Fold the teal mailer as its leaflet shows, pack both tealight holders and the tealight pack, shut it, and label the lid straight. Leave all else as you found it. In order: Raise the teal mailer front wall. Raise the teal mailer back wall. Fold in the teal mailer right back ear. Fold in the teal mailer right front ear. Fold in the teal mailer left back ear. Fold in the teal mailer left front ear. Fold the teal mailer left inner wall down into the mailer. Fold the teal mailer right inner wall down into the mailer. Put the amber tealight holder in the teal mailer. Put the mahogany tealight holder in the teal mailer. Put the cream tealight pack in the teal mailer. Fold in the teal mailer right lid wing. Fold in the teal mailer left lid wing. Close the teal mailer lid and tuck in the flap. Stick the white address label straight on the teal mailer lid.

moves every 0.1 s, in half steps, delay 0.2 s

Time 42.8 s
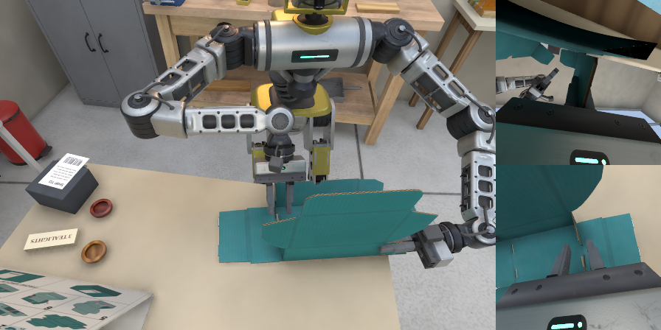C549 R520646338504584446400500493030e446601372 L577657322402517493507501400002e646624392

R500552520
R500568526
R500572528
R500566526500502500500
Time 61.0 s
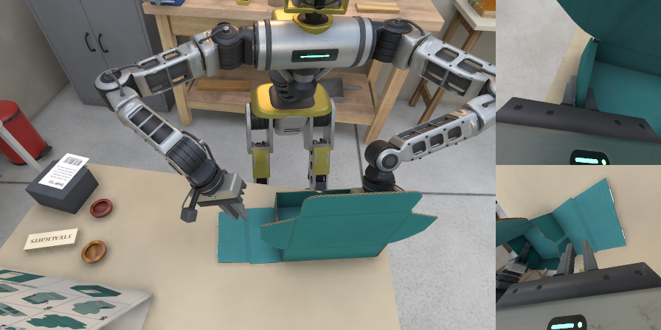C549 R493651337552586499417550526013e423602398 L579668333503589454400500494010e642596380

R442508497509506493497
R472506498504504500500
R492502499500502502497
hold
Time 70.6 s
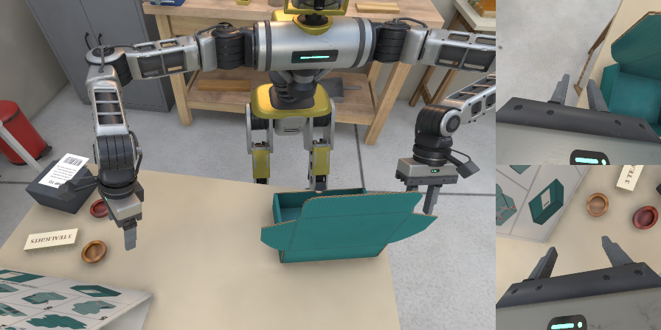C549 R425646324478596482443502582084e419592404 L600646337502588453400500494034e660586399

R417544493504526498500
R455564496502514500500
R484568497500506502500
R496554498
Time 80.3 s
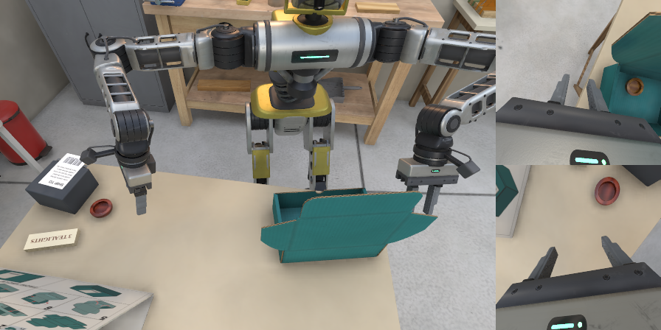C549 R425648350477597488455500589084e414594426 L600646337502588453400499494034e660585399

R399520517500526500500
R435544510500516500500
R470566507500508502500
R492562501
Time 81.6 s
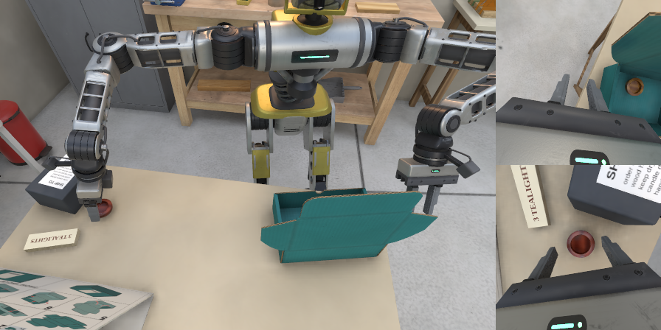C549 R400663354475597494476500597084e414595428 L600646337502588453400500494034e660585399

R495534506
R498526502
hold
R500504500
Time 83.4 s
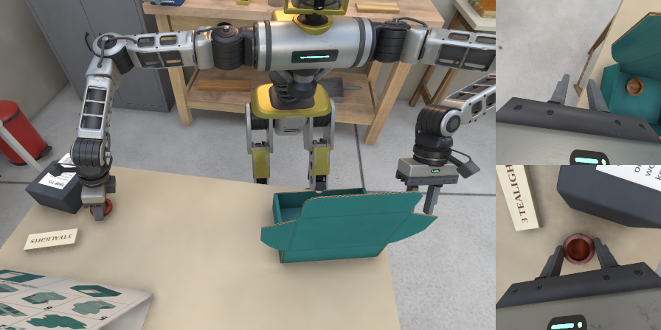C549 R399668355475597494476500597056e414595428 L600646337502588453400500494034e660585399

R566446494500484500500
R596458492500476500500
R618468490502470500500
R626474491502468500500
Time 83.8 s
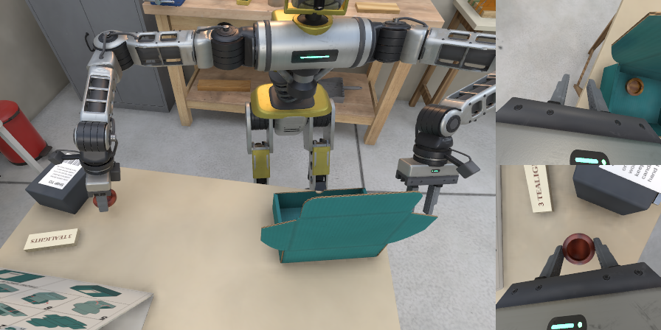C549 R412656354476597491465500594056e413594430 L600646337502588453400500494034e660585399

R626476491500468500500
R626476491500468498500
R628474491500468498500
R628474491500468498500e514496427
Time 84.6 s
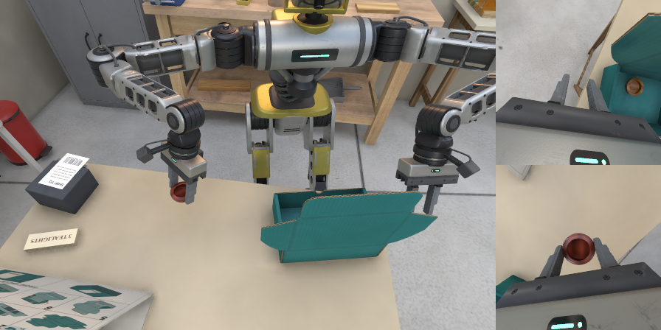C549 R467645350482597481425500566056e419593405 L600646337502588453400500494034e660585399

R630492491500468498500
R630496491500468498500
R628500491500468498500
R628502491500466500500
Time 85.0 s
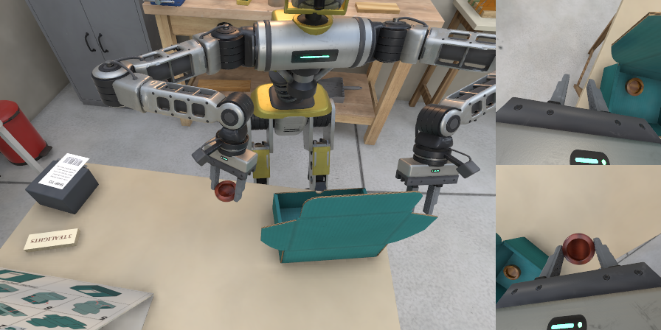C549 R495643348488597477411500547056e433592383 L600646337502588453400500494034e660585399

R630502491500466500500e598492427
R630502493500466498500
R630500493500466498500
R630502493500468498500
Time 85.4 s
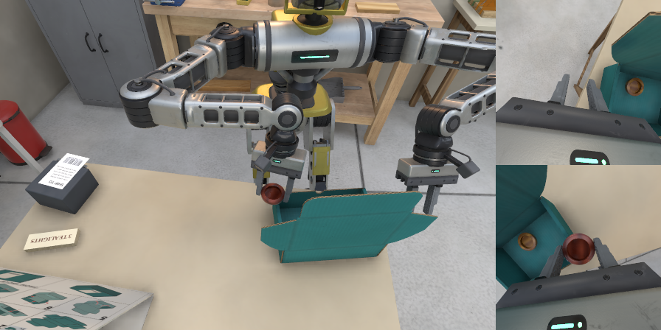C549 R523643347493597475403499523056e455591367 L600646337502588453400500494034e660585399

R628504491500468498500
R614512492498470498500
R592526494498476498500
R554560495500486500500
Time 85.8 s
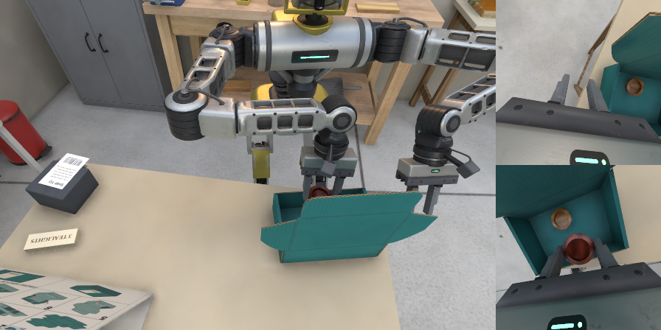C549 R550644345500597474400500500056e478591360 L600646337502588453400500494034e660585399

R520588496
R502592500
R498578500
R500556500
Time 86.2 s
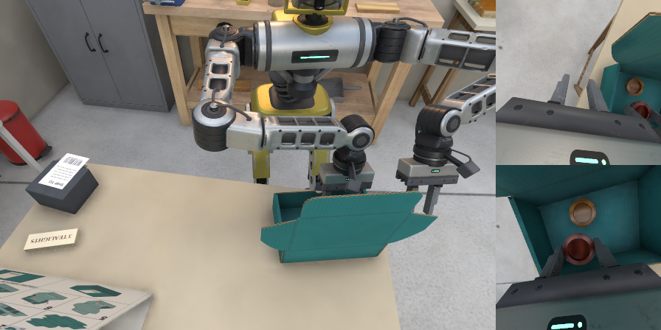C549 R558660345501597475400499493056e485599359 L600646337502588453400500494034e660585399

R500534500500500498514
R498516500
hold
hold
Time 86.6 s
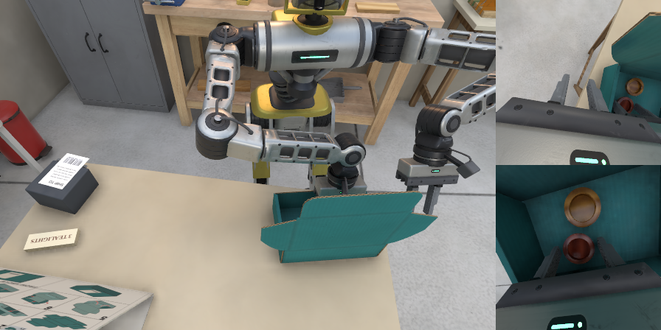C549 R557669345502597474400500493070e485604360 L600646337502588453400500494034e660585399

R500500500
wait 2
R500472500
R500438500
R500408498
R494396499500502500497
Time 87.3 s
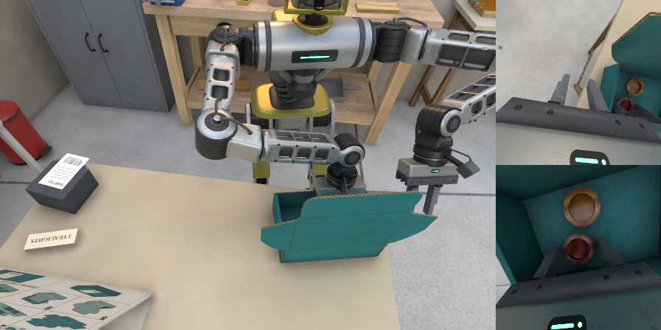C549 R558665345502597474400501493070e484601359 L600646337502588453400500494034e660585399

R468418497500508502497
R435454495500514502500
R401484492500524500500
R379498490500530500500
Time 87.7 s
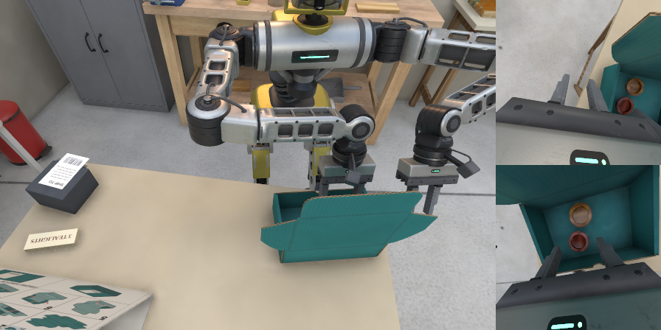C549 R553646344501597474400500497067e478592360 L600646337502588453400499494034e660585399

R369504489500530500500
R369504489500530500500
R369504491500532502500
R371504491502532502500
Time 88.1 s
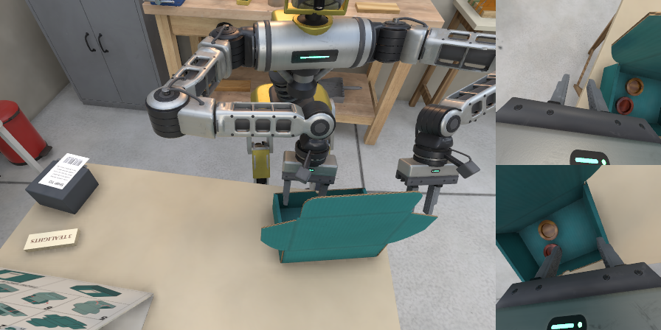C549 R527645342496597474402501518067e454592367 L600646337502588453400499494034e660585399

R371504491502532500500
R369502489500532500500
R369502489500532502500
R371502491500532502500
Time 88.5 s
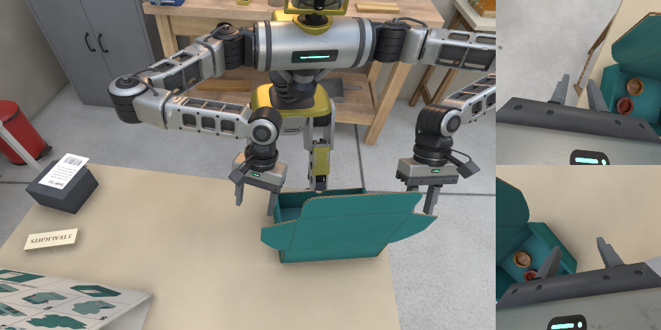C549 R498646340490597477409501541067e434593382 L600646337502588453400499494034e660585399

R371502491500532502500
R369502491500532502500
R369504489500532500500
R371504489500530500500
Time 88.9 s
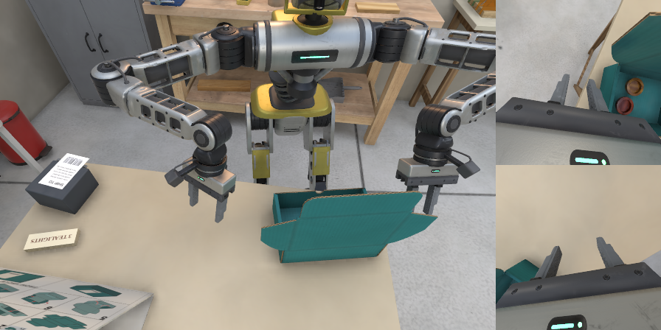C549 R470647338484597480421500562067e422594398 L600646337502588453400499494034e660585399

R371502491500530500500
R371502491500532502500
R371502491500532502500
R371502491498532502500
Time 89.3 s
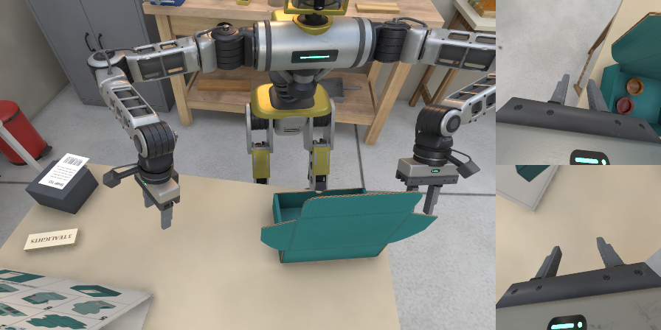C549 R441647336480597484438500578067e417595409 L600646337502588453400499494034e660585399

R371502491498532500500
R371502491500530500500e500494498
R373504489500530502500e505492484 Le500496500
R373504489500532502500
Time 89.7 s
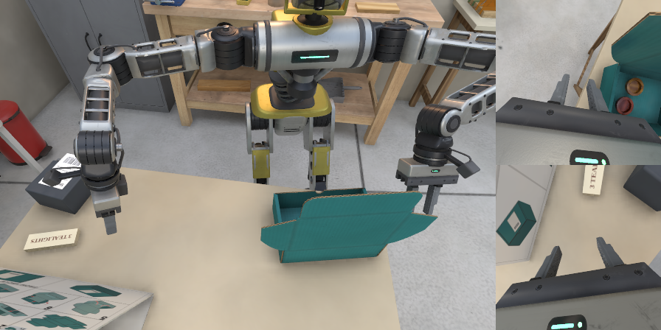C549 R413648334477597490459500591067e417594411 L600646337502588453400500494034e660585399

R377506490498530502500
R389516491498526502500
R425542492500518502500
R463566493500510502500
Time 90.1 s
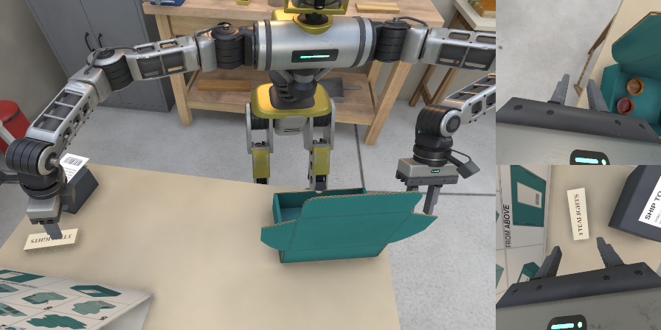C549 R385649333475597495480500598067e420595403 L600646337502588453400500494034e660584399

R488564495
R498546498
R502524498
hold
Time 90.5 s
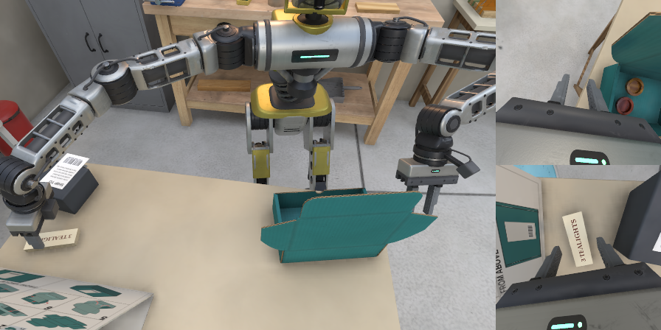C549 R378660332474597497487500599067e422598398 L600646337502588453400500494034e660584399

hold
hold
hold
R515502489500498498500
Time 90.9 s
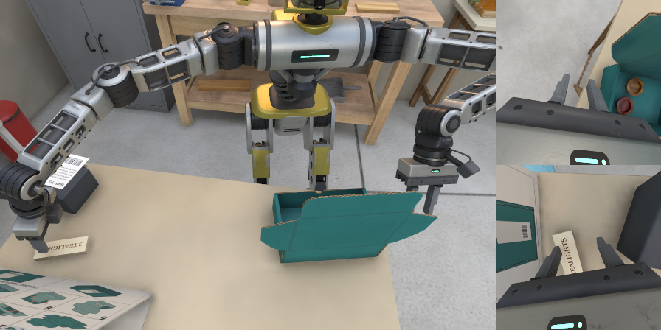C549 R378663332474596497487500599067e422599398 L600646337502588453400500494034e660584399

R528506478500494498500
R526518478500494500500
R513528487500498502496
R506528496500500500500
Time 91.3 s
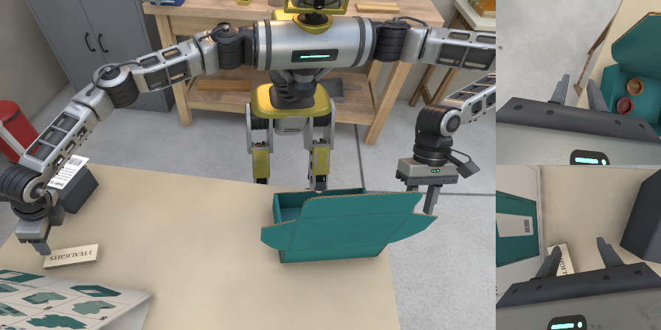C549 R381664329475597496484500599067e424600396 L600646337502588453400500494034e660584399

R502524500500500500496
R502526500
R500524502504498500496
hold
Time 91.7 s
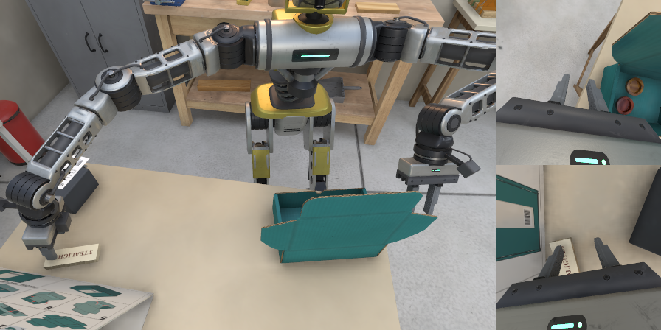C549 R383667327474596494484502599059e424601396 L601646337502588453400499494034e660584399

R498524504506498499496
hold
R499524506508500499496
hold
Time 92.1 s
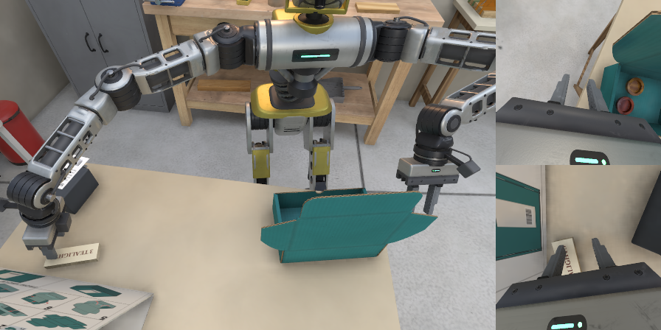C549 R383667327474596492484504599051e424601396 L601646337502588453400499494034e660584399

R499524508508500501496
hold
R499524508508500501496
hold
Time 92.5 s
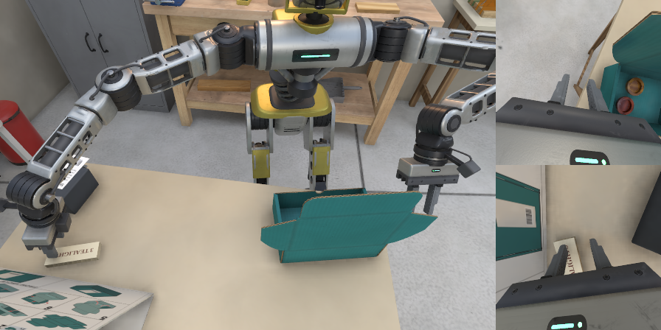C549 R383667327474596492484503599043e424601396 L601646337502588453400499494034e660584399

R499524506508498499496
hold
R499524506508500499496
hold
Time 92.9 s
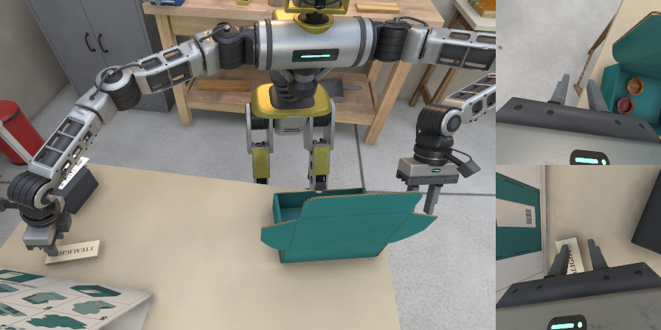C549 R383667327474596493484503599036e424601396 L601646337502588453400499494034e660584399

R499524506506500501496
hold
R497524506506500499496
hold
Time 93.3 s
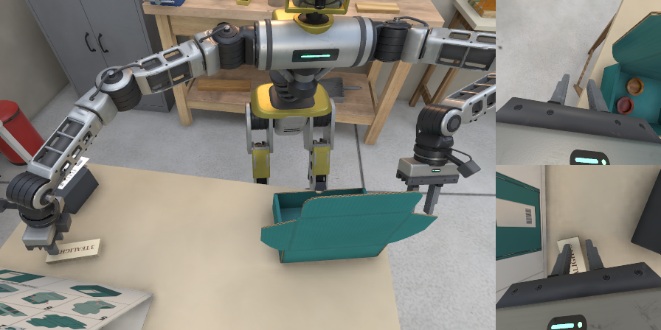C549 R383667327474596493484503599028e424601396 L601646337502588453400499494034e660584399

R497526506506500499496
hold
R499526506506500501496
hold
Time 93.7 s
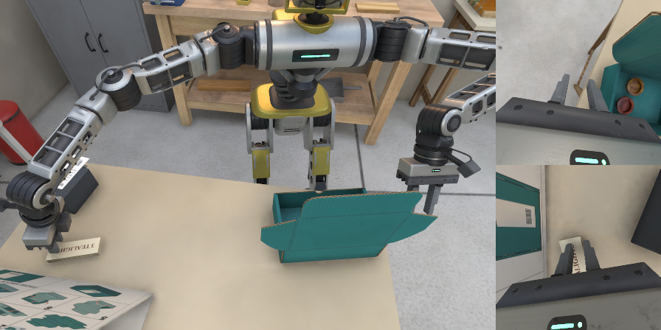C549 R383667327475596493484503599020e424601396 L601646337502588453400499494034e660584399

R499526506506500499496
hold
hold
hold
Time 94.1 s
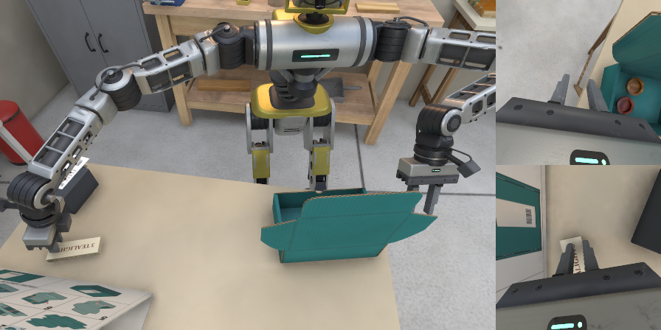C549 R383667327474596493484503599017e424601396 L601646337502588453400499494034e660584399

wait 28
R499512506506498499510
R499500506506498499504
R498486502
R498476502504500500540
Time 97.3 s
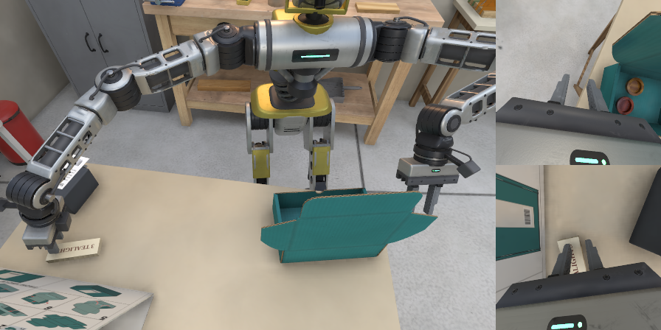C549 R383666327475597494483501599021e424601396 L600646337502588453400500494034e660585399

R500480500502500500540
R500494500500500500540
R500500500500500502511
hold
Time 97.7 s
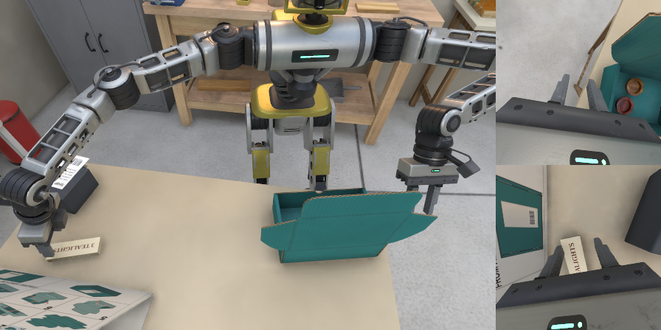C549 R383663327475597496483500599067e424599396 L600645337502588453400500494034e660584399

R500500500500500500500
hold
hold
hold
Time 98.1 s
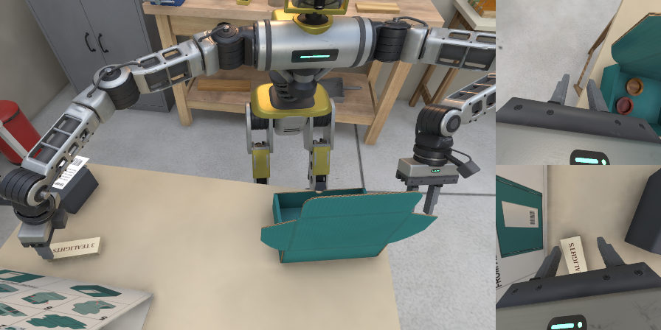C549 R382663328474597496484500599068e424599396 L600646337502588453400500494034e660584399

hold
R528504496
R553506489
R555514489
R542524492500500500496
R522530496
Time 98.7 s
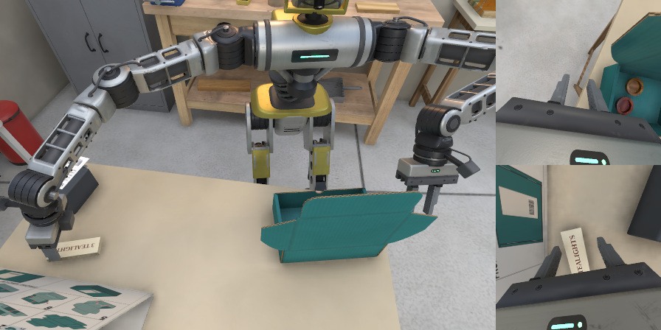C549 R390664326474597496483500599068e423599397 L600646337502588453400500494034e660584399

R508528499500500500496
R502518500
R500506500500500498496
hold
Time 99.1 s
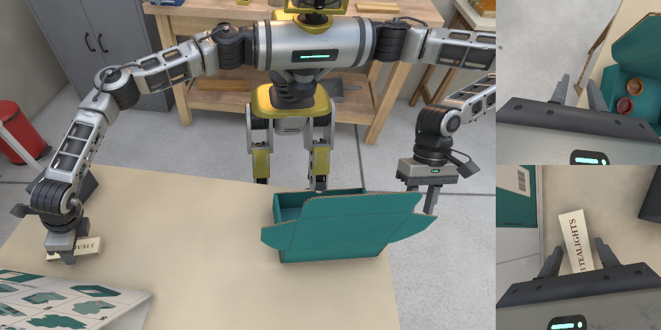C549 R394670326474596496483500599061e423601397 L600646337502588453400500494034e660584399

R498500500500500500496
hold
R500500500500500500496
hold
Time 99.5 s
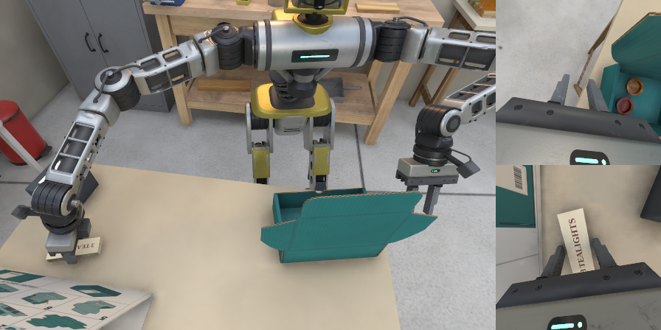C549 R394670325475597496483500599053e423601397 L600646337502588453400500494034e660584399

R500500500500500500496
hold
R500500500500500500496
hold
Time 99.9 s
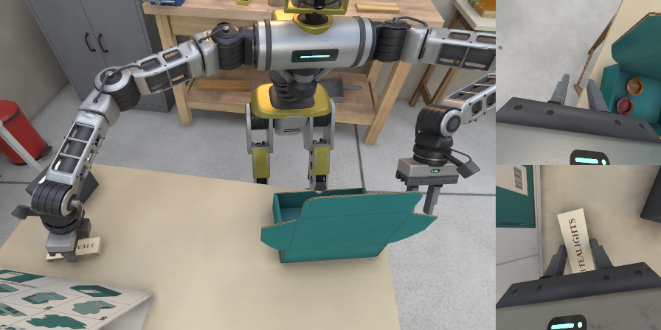C549 R394670325475597496483500599045e423601397 L600646337502588453400500494034e660584399

R500500500500500500496
hold
hold
R500500500500500500506
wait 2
R500472500
R506446501
